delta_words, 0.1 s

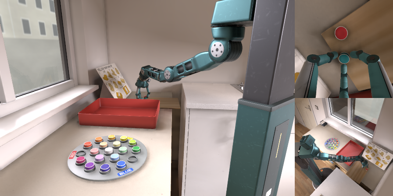R -47 390 1373, -5 99 12, 42 13 -90, 38, tips 0 -27 152, 24 14 152, -24 14 152. Base. Camera 1239, 0 27 96, 100 1 0

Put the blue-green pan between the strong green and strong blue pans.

R right 1 down 2 near 2 tipnear 1 open 1i500500500m500500500 B500500500
